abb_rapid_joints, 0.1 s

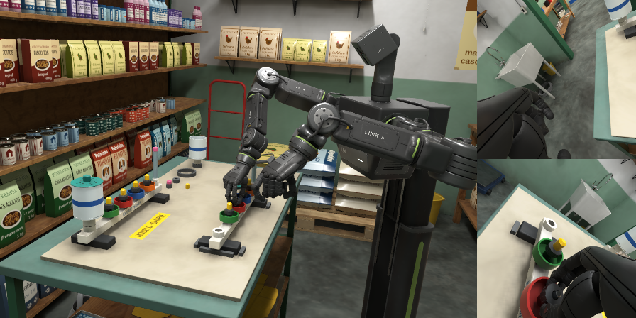R joints 112 20 -131 106 60 -30 69, 515 1 103, 0 -1 -100, 77 63 0, 19, tips 12 21 104, 20 52 105, 4 53 106, -8 34 48, -18 35 43. L joints 102 77 -88 103 73 -74 39, 531 406 264, 0 0 -100, -98 -20 1, 28, tips 13 -11 90, 13 -67 92, 5 -37 62, -9 -34 55, -18 -33 50. Torso joints 754. Base. Camera 814 1207 598, -23 -93 -28, -97 23 5
T_ROB_R: MoveAbsJ [111.8,19.8,-130.7,106.2,59.7,-30.1,69.2], vmax, fine, tool0;
T_ROB_R: g_MoveTo 19.0;
T_ROB_R: Set_thumb [11.8,20.8,104.2];
T_ROB_R: Set_index [19.8,51.8,105.3];
T_ROB_R: Set_middle [4.0,53.1,105.9];
T_ROB_R: Set_ring [-7.8,34.2,47.9];
T_ROB_R: Set_little [-18.1,35.0,43.0];
T_ROB_L: MoveAbsJ [101.8,77.0,-87.6,103.4,73.2,-73.7,39.3], vmax, fine, tool0;
T_ROB_L: g_MoveTo 28.1;
T_ROB_L: Set_thumb [12.8,-11.3,90.3];
T_ROB_L: Set_index [13.3,-67.5,91.8];
T_ROB_L: Set_middle [5.2,-36.7,61.9];
T_ROB_L: Set_ring [-8.6,-34.1,55.1];
T_ROB_L: Set_little [-17.9,-32.8,49.9];
Set_torso [753.9];
Set_base [0.0,0.0,0.0];

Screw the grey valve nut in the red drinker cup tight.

T_ROB_R: MoveAbsJ [107.5,15.8,-123.1,107.5,55.7,-58.8,101.2], vmax, fine, tool0;
T_ROB_R: g_MoveTo 4.2;
T_ROB_R: Set_thumb [14.2,40.0,97.8];
T_ROB_R: Set_index [18.2,41.8,101.8];
T_ROB_R: Set_middle [4.1,39.1,98.9];
T_ROB_R: Set_ring [-8.8,35.0,47.1];
T_ROB_R: Set_little [-18.0,35.3,42.9];
T_ROB_L: MoveAbsJ [101.8,77.0,-87.5,103.5,73.2,-73.7,39.2], vmax, fine, tool0;
T_ROB_L: g_MoveTo 28.7;
T_ROB_L: Set_thumb [12.2,-11.3,90.2];
T_ROB_L: Set_index [13.3,-67.6,91.9];
T_ROB_L: Set_middle [5.2,-36.7,62.0];
T_ROB_L: Set_ring [-8.7,-34.2,54.7];
T_ROB_L: Set_little [-17.6,-32.8,49.2];
Set_base [-0.1,0.0,0.0];
